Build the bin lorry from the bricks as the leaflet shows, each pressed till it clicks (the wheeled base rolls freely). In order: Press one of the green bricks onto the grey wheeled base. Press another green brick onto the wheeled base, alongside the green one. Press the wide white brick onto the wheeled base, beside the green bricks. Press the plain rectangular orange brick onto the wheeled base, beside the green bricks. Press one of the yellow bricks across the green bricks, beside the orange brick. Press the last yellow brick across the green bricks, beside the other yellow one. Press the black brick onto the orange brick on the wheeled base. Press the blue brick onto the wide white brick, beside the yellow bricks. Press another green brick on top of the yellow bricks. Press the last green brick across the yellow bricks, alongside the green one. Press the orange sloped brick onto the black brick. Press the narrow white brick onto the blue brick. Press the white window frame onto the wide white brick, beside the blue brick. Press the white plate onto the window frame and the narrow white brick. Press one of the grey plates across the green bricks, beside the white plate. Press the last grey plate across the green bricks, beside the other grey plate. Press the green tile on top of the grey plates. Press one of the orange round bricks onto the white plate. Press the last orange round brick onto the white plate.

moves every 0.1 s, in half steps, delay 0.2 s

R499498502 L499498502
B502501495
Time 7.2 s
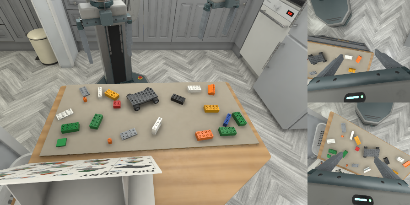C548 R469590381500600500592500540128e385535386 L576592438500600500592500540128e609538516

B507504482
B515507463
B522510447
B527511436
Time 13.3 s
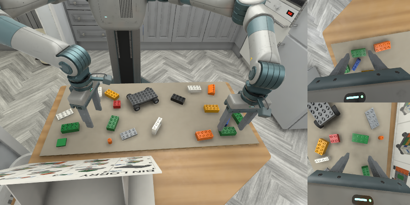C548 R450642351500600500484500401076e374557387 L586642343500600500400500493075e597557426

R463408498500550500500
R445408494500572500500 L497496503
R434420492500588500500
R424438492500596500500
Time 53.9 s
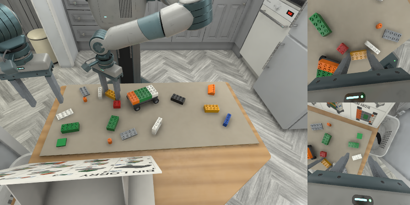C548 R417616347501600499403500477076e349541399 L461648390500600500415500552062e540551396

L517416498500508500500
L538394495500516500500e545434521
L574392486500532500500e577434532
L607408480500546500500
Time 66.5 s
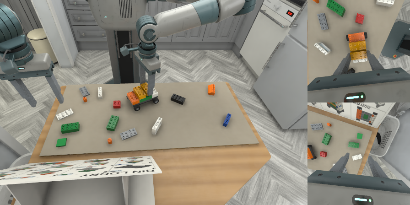C548 R417616347500600499403500477076e349541399 L501633387500600500451500587062e579544413

L500508503
L500524503
L500540503e494522492
L500542503
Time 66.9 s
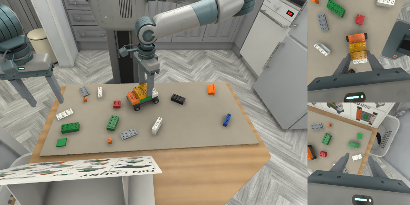C548 R417616347500600499403500477076e349541399 L500634386500600500451500587062e578545413

L503532503
L503518503
L505504504
L505502504
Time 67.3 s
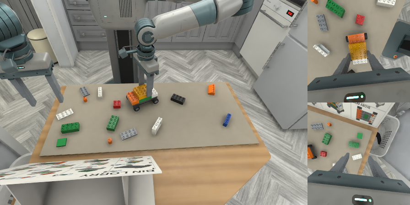C548 R417615347501600499403500477076e349541399 L500635386500600500451500587062e578545412

hold
hold
L500500503
hold
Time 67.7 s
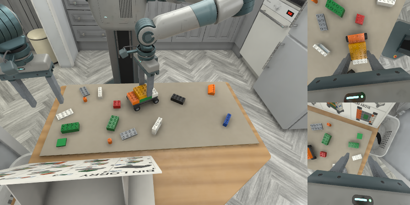C548 R417616347500600500403500477076e349541399 L500635387500600500451500587062e578545412

hold
L500500503500500500511
hold
hold
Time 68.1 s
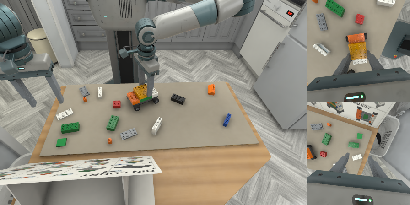C548 R417616347500600500403500477076e349541399 L500635387500600500451500587062e578545412

hold
R510508498 L500488500
R525522492 L500468500
R541550485 L514450501500494500500
R551582479 L543442501500482500500
R546602481 L584452505500466500503e564472555
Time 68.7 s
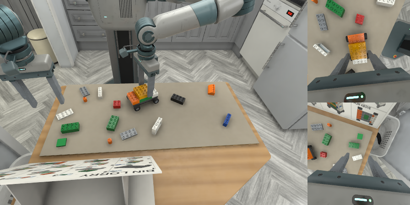C548 R418617346501600500403500477076e350542398 L500634387500600500451500587073e578544413

R534606487 L627470503500450500500
R521590494 L653498506500440500500
R511568499 L660526507500436500500
R504544501500498500500 L641552507500444500500
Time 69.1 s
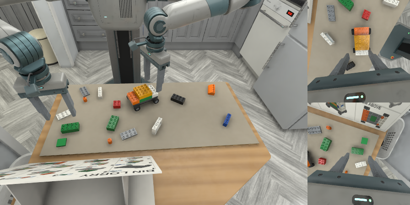C548 R425631343500600500403500477076e358550393 L511626387500600500438500579076e587540420

R500524500 L610570505500456500500
L573572503500470497500e533538532
Re508498496 L540562502e512526510
L517542501500492497500
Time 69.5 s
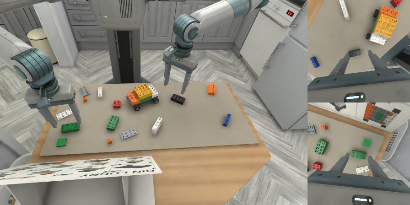C548 R427641343500600500403500476076e359555392 L535632387499600500416499555076e603546435

L506524502
L500510503
hold
hold
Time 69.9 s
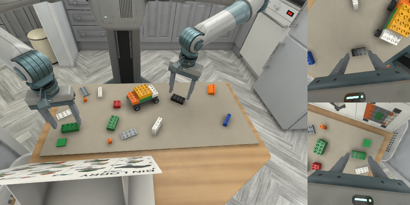C548 R427641342500600500403500476076e360554392 L540641387500600500412500548076e605549437

hold
L499498502
L499500502
L499506502
L499516502500502500500
L499530502
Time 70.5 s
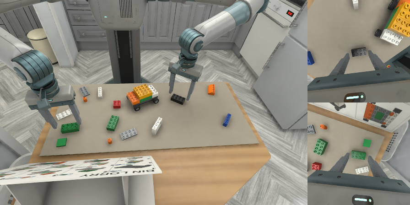C548 R427641342500600500403500476076e360554392 L540642387500600500412500548076e605550437

L499538502
L499530502
L499516502499500502460
L499504502499500502460
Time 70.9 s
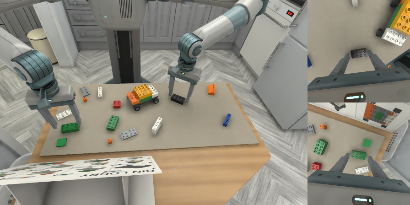C548 R427641342500600500403500476076e360554392 L540646387500600500413500549076e605552436

L500500503500500500460
L500500503500500500490
L499496502500500500490
L496476502500500500490
L492448501500502500500
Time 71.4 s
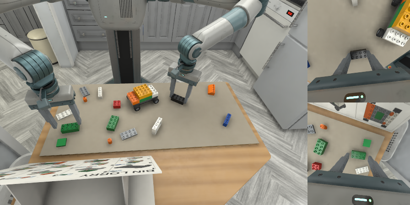C548 R427641342500600500403500476076e360554392 L540648387500600500413500549062e605553436

L473410496498508499500
L447386492500516500500e471438476
L412380487501526498500
L382388483501534498500
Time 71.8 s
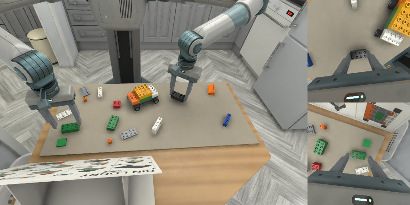C548 R427641342500600500403500476076e360554392 L539641387500600500413500550062e605550436

R499498502 L357412478501540498500
L341436476500546500500e385458403
L337464475500546500500e374474402
L338486476499546502500e372488407
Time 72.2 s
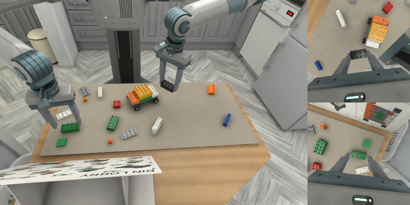C548 R427641342500600500403500476076e360555392 L522623384501600500423500564062e594539427

L357512478499540502500e384508420
L383532484500534503500e404522437
L424552489500522503500
L458562494499512502500
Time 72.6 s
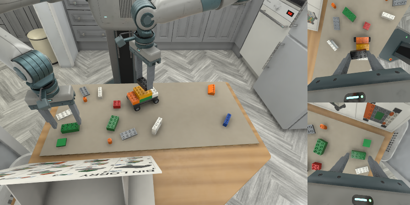C548 R427641342500600500403500476076e360554392 L496619380501600500442500581062e573536411

L486560499
L496548502
L500530503
L500516503
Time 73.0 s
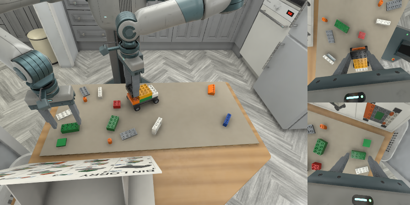C548 R427641342500600500403500476076e360554392 L486629378501600500450500587062e564541405

hold
hold
hold
hold
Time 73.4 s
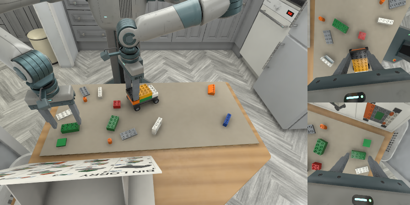C548 R427641342500600500403500476076e360554392 L486633378500600500450500587062e564544405

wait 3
L503500503
L506502505
hold
hold
L502502504
L500508503
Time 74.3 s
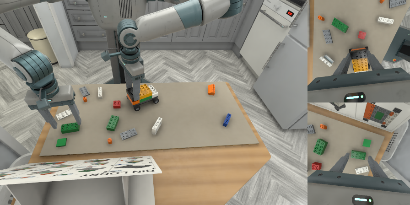C548 R427641342500600500403500476076e360554392 L487633379500600500450500587062e565544405

L500524503
L502538501
L502540501
L503534503
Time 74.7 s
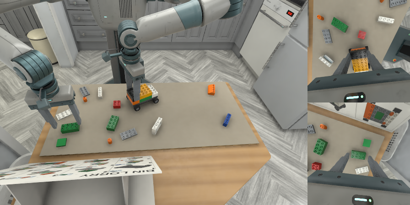C548 R427641342500600500403500476076e360554392 L487634379500600500450500587062e565545405

L503518503
L505504504
L505500504
hold
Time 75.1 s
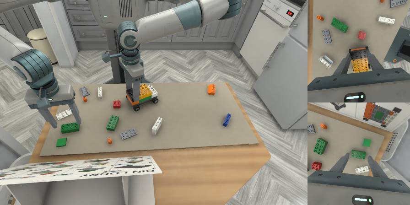C548 R426641343500600500403500476076e360554392 L487635379500600499450500587062e565546405

hold
hold
hold
hold
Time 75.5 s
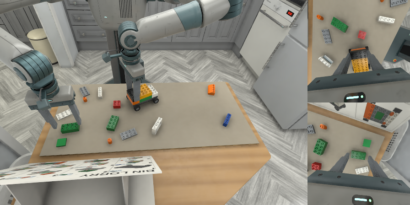C548 R427641342500600500403500476076e360554392 L487635379500600500450500587062e565546405

hold
L500500503500502500511
hold
hold
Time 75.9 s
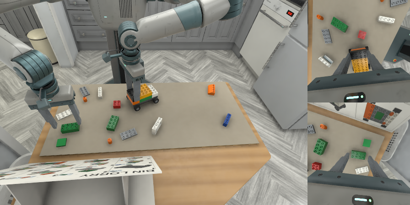C548 R427641342500600500403500476076e360554392 L487635379500600500450500587062e565545405

hold
hold
hold
L500486500
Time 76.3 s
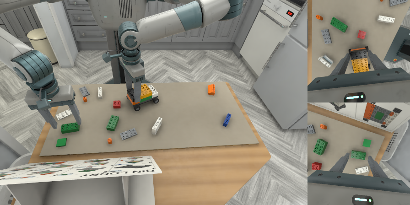C548 R427641342500600500403500476076e360554392 L487635379500600500451500587073e565546405

L500468500
L513450497500502500500
L535444495500510500500e528470520
L571448489500520500503e556474536
L610456479500532500500e580482550
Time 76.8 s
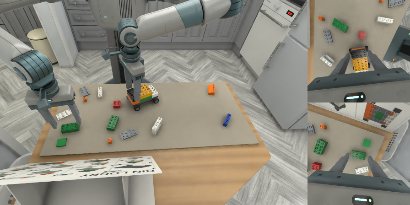C548 R427641342500600500403500476076e360554392 L487631379500600500451500587073e566544405

L642466475500542500500
L662476470500546500500
L669486468500550500500
L672492468501550498500
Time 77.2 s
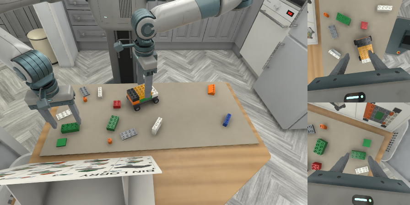C548 R427641342500600500403500476076e359554392 L502624376500600500464500593076e577540413

L672498468501550498500e581518572
L670502466500550497500
L669508468498550499500
L669514468498552499500
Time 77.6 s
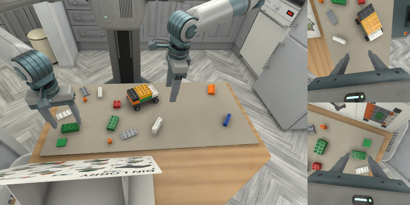C548 R427641342500600500403500476076e359554392 L530622370499600500492500600076e594543425

L669520468498550499500
L669526468500550497500
L662536470500548497500e524530527
L651544471500546497500e514530514
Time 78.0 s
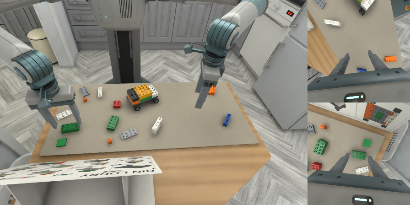C548 R427641342500600500403500476076e359554392 L557624364499600500520500598076e604547436

L628554476498540499500e508528506
L602560480498532499500
L568558486498522499500
L538550492
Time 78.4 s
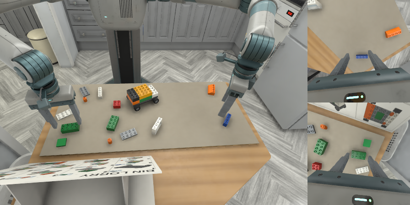C548 R427641342500600500403500476076e360554392 L583631359499600501545500589076e608552440

L517534496498506496500
L506520499
hold
hold
